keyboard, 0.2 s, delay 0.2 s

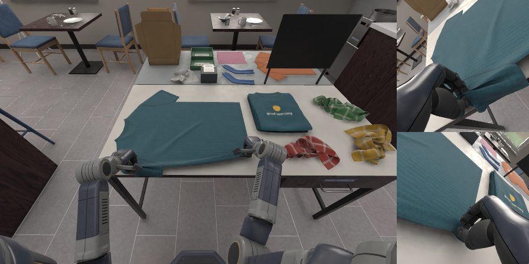R 220 633 436, 0 100 9, 1 -9 100, 0, tips 15 45 121, 18 59 126, 3 56 125, -12 52 122, -27 53 109. L -274 616 355, 0 100 7, 0 7 -100, 3, tips 16 -42 121, 21 -60 124, 4 -62 124, -12 -58 122, -27 -60 109. Base. Head 0 48. Camera 1468, 0 74 67, 100 0 0

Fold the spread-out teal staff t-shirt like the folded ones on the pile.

L> d1 r1 s5 x3
